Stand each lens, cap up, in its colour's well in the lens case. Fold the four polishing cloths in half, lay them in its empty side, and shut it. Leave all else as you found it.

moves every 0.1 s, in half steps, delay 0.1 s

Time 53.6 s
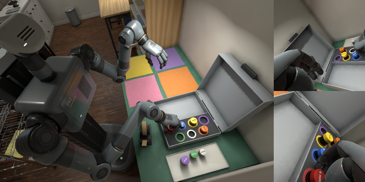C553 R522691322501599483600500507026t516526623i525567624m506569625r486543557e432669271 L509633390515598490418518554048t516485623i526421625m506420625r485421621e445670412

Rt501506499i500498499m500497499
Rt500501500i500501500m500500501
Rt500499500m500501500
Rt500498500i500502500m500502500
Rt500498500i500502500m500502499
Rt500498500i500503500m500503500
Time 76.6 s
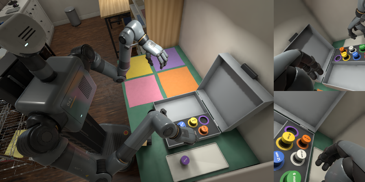C553 R535677297501600498600499492048t516515624i526579625m506579624r487540566e437665264 L510633390515598490417518554048t516485623i526421625m506420625r485421621e446670412

R491514400492504502500e471520513
R491510438e482512509
R496504474
R500500496497502499500
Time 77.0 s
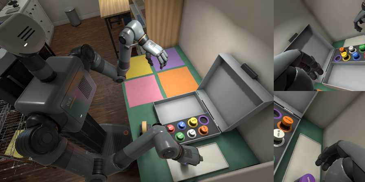C553 R533680279499600494599500490048t516515624i526579625m506579624r487540566e431669266 L510633390515598490418518554048t516485623i526421625m506420625r485421621e446670412

hold
hold
R500522500
R500544500
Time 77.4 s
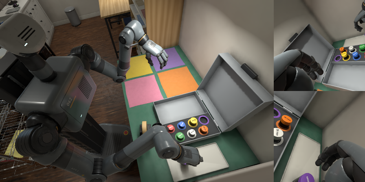C553 R533680279500600493599500489048t516515624i526579625m506579624r487540566e430669266 L510633390515598490417518554048t516485623i526421625m506420625r485421621e445670412

R498546501
R498536501
R500524500
R500516500
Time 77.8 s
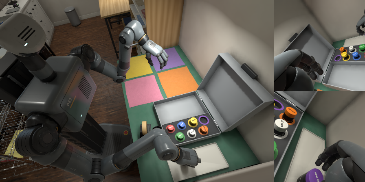C553 R533689279499600493599500489048t516515624i526579625m506579624r487540566e427671267 L510633390515598490417518554048t516485623i526421625m506420625r485421621e445670412

hold
hold
Rt500503500i500497500m500497500
R500500500t500509500i499492500m500492500
Rt500512500i499488500m500488500
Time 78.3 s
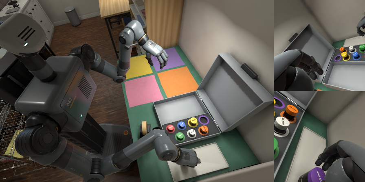C553 R533691279499600493599500489048t516515624i526579625m506579624r487540566e426671267 L510633390515598490417518554048t516485623i526421625m506420625r485421621e445670412

Rt500512500i499488500m500488500
Rt501500500i500498500m500500499
Rt501505499m500500499r500500499
Rt501511497i500498498m500498498r500500497
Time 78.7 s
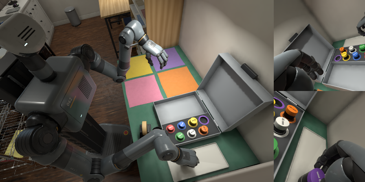C553 R533691279500600493599500489034t516520625i526570626m506571625r487540566e426671267 L510633390515598490417518554048t516485623i526421625m506420625r485421621e445670412

Rt501513497i500496499m500495499
Ri500495499r500500497
Rt501512498i499492499m500493499r500500497
Rm500492498
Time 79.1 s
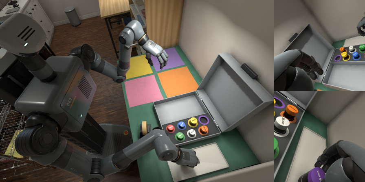C553 R533691279499600493599500489034t517522623i526572625m506573625r487540564e426671267 L510633390515598490417518554048t516485623i526421625m506420625r485421621e445670412

Rr500500497
hold
R500498500m500494498r500500497
R500492500
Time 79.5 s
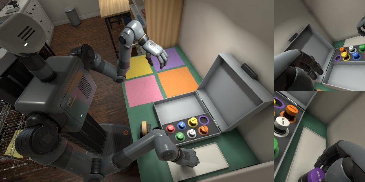C553 R533691279499600493599500489033t517522624i526571625m506572625r487540560e426671267 L510633390515598490417518554048t516485623i526421625m506420625r485421621e446670412

R500484500
R500466500r500501499
R500448500
R500428500
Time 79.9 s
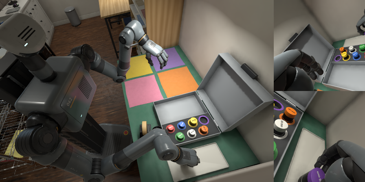C553 R533687279499600493599500489033t517522624i526571625m506572624r487540558e428671267 L510633390515598490417518554048t516485623i526421625m506420625r485421621e446670412

R501420502r500501499
R504430507
R509452515
R523474535500498500500
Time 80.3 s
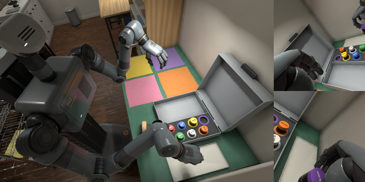C553 R534672279500600493599500489033t517522624i526571625m506571624r487542557e434667267 L510633390515598490417518554048t516485623i526421625m506420625r485421621e446670412

R539492556500494500500
R545500564500494500500e544470506
R545500564500496500500e543468502
R544498562500496500500e543468509
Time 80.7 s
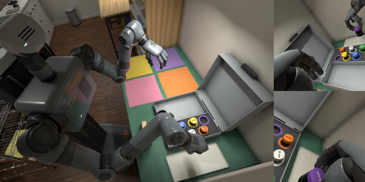C553 R541669290499600493600500492033t517522624i526571625m506571624r487542557e442663270 L510633390515598490417518554048t516485623i526421625m506420625r485421621e445670412

R544498562500494500500e543464509
R545498564502494499500e540462516
R545500564502494499500e539460518
R544498565501494497500e543454514
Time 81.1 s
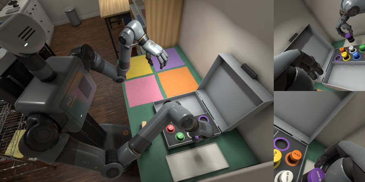C553 R550669302499600492600501496033t517522624i526571625m506571624r487542557e452654273 L510633390515598490417518554048t516485623i526421625m506420625r485421621e446670412

R544498562501496497500e544448511
R546498561502496499500e543440516
R545500564502494499500e543436525
R545498564501494497500e535440539
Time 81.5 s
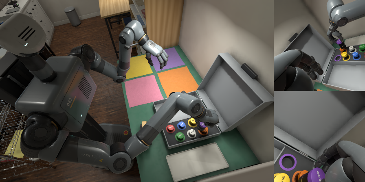C553 R560669316499600493600501499033t517522624i526571625m506571624r487542557e462643276 L510633390515598490417518554048t516485623i526421625m506420625r485421621e446670412

R542500559501496497500e529450555
R532508546
R519522528502498499500
R510540513
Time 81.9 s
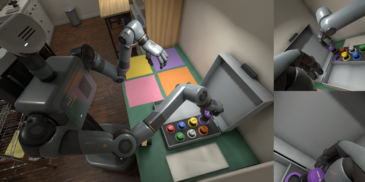C553 R570670331500600493600500503033t517522624i526571625m506571624r487542557e468631287 L510633390515598490417518554048t516485623i526421625m506420625r485421621e446670412

R502550503
R499540498
R500520500
R498508501
